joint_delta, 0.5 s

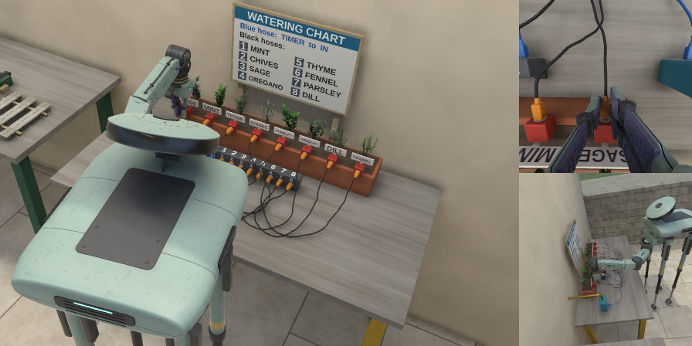R joints -54 104 81 62 -98 -105 0, 805 233 133, -1 0 -100, 17 98 0, 13. Torso joints 592. Base. Camera -701 -386 1320, 72 14 -67, 25 -97 6

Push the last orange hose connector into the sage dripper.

R513499501482507503506487 B500500500
